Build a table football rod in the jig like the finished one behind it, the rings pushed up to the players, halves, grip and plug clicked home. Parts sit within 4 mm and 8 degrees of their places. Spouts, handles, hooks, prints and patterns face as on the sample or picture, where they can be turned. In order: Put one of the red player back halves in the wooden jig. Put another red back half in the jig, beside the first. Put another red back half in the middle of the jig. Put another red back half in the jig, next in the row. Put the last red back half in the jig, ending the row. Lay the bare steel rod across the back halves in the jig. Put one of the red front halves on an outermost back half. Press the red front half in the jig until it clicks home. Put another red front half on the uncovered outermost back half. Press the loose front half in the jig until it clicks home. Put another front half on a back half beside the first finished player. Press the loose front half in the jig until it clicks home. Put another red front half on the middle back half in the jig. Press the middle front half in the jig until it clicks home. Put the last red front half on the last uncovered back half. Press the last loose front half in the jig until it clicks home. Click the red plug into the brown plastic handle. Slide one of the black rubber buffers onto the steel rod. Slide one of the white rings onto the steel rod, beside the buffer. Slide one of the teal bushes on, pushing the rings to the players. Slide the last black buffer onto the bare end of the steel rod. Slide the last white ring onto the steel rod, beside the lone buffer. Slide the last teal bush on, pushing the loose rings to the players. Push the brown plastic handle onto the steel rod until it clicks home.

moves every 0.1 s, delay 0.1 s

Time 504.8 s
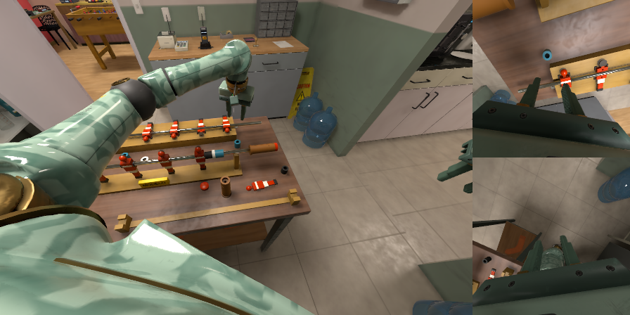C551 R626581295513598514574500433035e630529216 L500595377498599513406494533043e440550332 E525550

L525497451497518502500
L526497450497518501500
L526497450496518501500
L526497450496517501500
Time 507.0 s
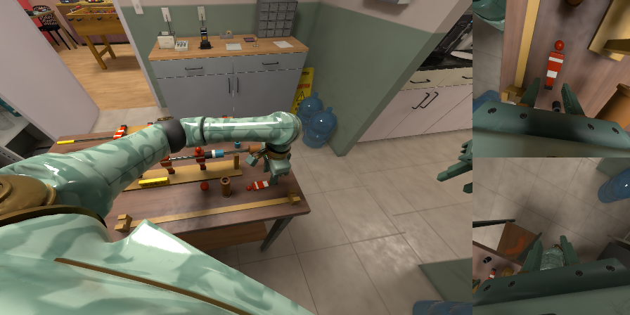C551 R626581295513598514574500433035e630529216 L528620325500600500474500597043e456571325 E525550

L500523500
L500517499
L500510499
L500505500
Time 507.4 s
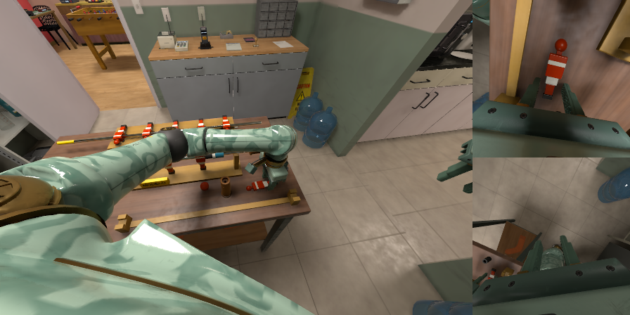C551 R626581295513598514574500433035e630529216 L528629325500600500474500597043e456577322 E525550

hold
hold
L499499500500500500472
hold
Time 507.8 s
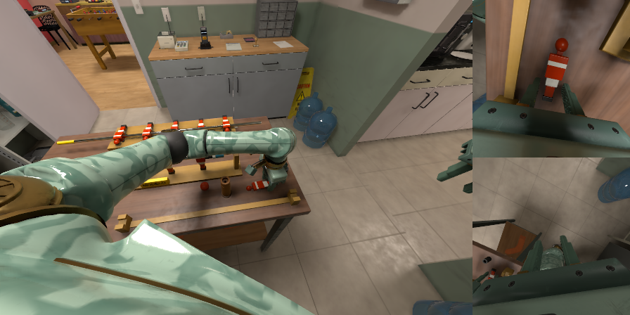C551 R626581295513598514574500433035e630529216 L528630325500600500474500597043e456578322 E525550

hold
L500499499
hold
hold
L500500500500500500490
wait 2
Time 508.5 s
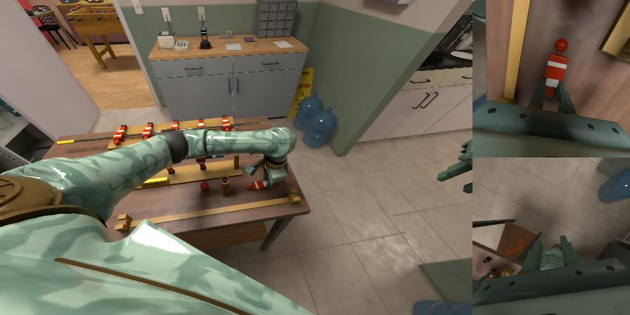C551 R626581295513598514574500433035e630529216 L528630325500600500474500597022e456577322 E525550

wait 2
L499490499
L499479500500498500500
L500467500500494500500
L500456500500490501500
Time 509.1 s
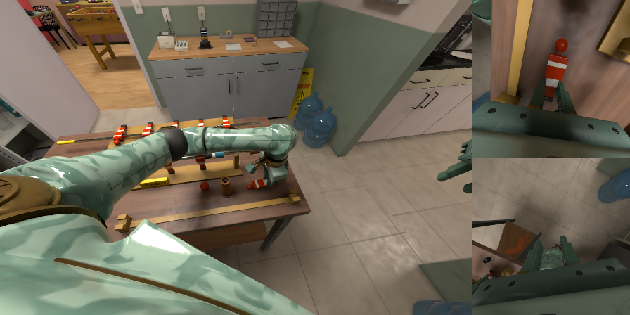C551 R626581295513598514574500433035e630529216 L528626325500600500473500596022e456575323 E525550

L499449500500488501500e503466514
L497448501500486500500
L491450507500484500500
L483453515500483501500
